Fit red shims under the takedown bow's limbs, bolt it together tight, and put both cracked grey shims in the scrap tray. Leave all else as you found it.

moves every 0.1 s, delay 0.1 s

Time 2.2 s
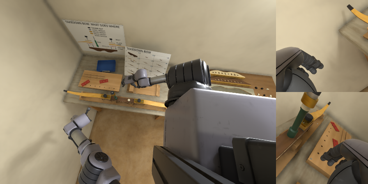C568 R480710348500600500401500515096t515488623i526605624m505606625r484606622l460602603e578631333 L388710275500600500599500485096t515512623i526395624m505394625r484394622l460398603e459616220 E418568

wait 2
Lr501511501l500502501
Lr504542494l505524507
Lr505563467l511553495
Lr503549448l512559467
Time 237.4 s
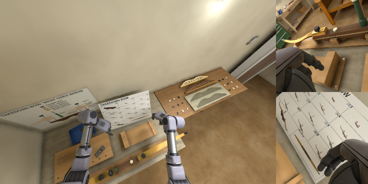C558 R542704308500600500428500569048t515515624i523578625m505578625r489540566l473538559e549653215 L439705285499600500408500539058t515503625i525404626m505457575r489460566l473463559e430651218 E500558

L483527463500511500500t500490491i499509493
L482527462500511500500t501490487i500509489
L482527461500511500500t501492489i500509487
L484525465500510500500t500496493i500504493
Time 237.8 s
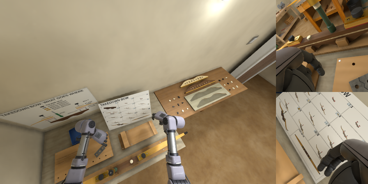C558 R542704309500600500428500569048t515515624i523578625m505578625r489540566l473538559e550653215 L432717269500600500416500554035t516488614i524419616m505457575r489460566l473463559e426651207 E500558

L490515478t500498497i500502497
L496505492499502500500t500493499i500506499m500500498r500500499
L500500500t500499499i500501498m500500499r500500501
L501500501500500500500t500497499i500502499r500500501
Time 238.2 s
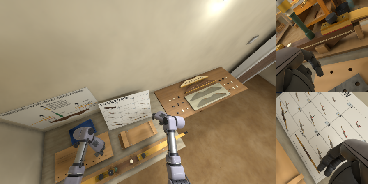C558 R542704309500600500428500569048t515515624i523578625m505578625r489540566l473538559e549653215 L428722261500600500420500560026t516482609i523425611m505457574r489460565l473463559e425651204 E500558

L500502499t499502499i500498499m500500501
L497512495500498500500i500499500
L495523491500495500500t500502500
L494527489500494500500
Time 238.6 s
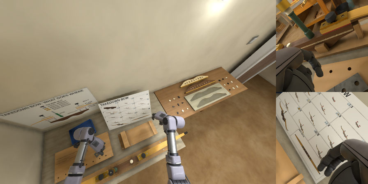C558 R542704309500600500428500569048t515515624i523578625m505578625r489540566l473538559e549653215 L428726260500600500418500558028t515483608i524424610m505457574r489460566l473463559e425651203 E500558

L495525491500495500500
L497518495
L499511499
L500505500
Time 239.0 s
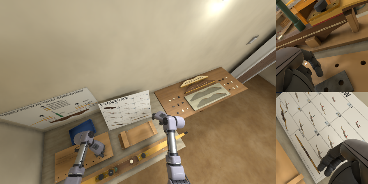C558 R542704309500600500428500569048t515515624i523578625m505578625r489540566l473538559e549653215 L426735256500600500415500553029t516484608i524424610m505457574r489460566l473463559e425651205 E500558

hold
hold
Lt500497500i500501500
Lt500493500i500505500
hold
